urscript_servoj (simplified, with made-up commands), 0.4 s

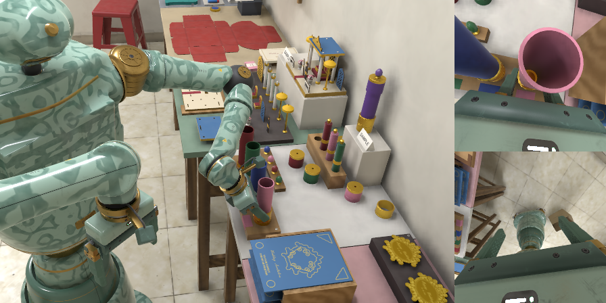R joints 122 29 -100 107 -102 103 -137, 434 -96 284, 0 0 -100, 0 -100 0, 110. L joints 71 62 -95 125 68 -114 -23, 438 353 60, 40 46 -80, 75 -66 -1, 48. Torso joints 314. Base. Camera 885 -413 941, -47 63 -61, 78 62 4
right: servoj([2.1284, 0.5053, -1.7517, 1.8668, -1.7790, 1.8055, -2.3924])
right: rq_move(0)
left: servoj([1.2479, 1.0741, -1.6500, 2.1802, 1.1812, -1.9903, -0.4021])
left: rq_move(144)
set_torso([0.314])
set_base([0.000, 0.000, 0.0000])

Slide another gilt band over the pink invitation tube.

right: servoj([2.1279, 0.5044, -1.7520, 1.8654, -1.7789, 1.8056, -2.3929])
left: servoj([1.2387, 1.0773, -1.6524, 2.1702, 1.1576, -1.9651, -0.4167])
left: rq_move(163)
set_base([0.000, 0.000, -0.0002])
